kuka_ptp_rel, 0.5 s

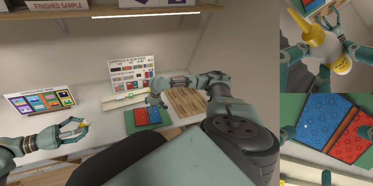R joints 57 62 -76 126 101 -103 24, 366 -287 110, 0 2 -100, 32 95 2, 100, tips 0 -58 147, 50 29 147, -51 29 147. L joints 12 37 -6 126 128 -92 -115, 359 107 257, 4 -94 -34, 99 0 12, 35, tips 0 34 146, 18 -11 144, -17 -13 144. Torso joints 493. Base. Head -29 49. Camera 94 -38 686, 58 -32 -75, -48 -88 0

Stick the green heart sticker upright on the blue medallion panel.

R: PTP_REL {A1 -0.39, A2 -1.32, A3 5.31, A4 -9.70, A5 2.78, A6 7.20, A7 -15.14}
R: GRIP(66.3)
R: SET_thumb({thumb_x 0.0, thumb_y 10.5, thumb_z 0.0})
R: SET_index({index_x -15.4, index_y -9.0, index_z 0.0})
R: SET_middle({middle_x 15.3, middle_y -9.0, middle_z 0.0})
L: GRIP(19.7)
